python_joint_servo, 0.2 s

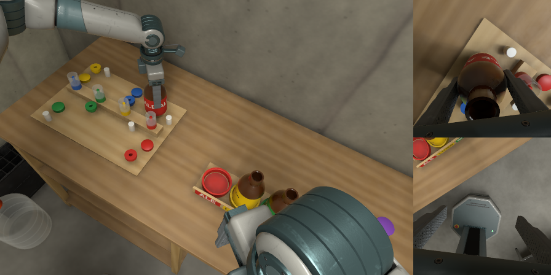R joints 104 18 -80 117 -72 96 -79, 443 -4 389, 0 0 -100, 0 -100 0, 128. L joints 70 82 -89 89 87 -71 2, 482 648 91, 0 0 -100, -10 -99 0, 79. Torso joints 801. Base. Camera 334 -5 848, 28 48 -83, 92 -37 10
right.servo_j([1.816, 0.310, -1.399, 2.043, -1.250, 1.679, -1.371])
right.gripper.move(0.128)
left.servo_j([1.224, 1.425, -1.559, 1.559, 1.523, -1.239, 0.038])
left.gripper.move(0.079)
torso.move(0.801)
base.move(0.000, 0.000, 0.000)

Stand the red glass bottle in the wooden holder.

right.servo_j([1.817, 0.313, -1.398, 2.048, -1.249, 1.678, -1.369])
left.servo_j([1.258, 1.445, -1.528, 1.588, 1.526, -1.302, 0.045])
left.gripper.move(0.069)
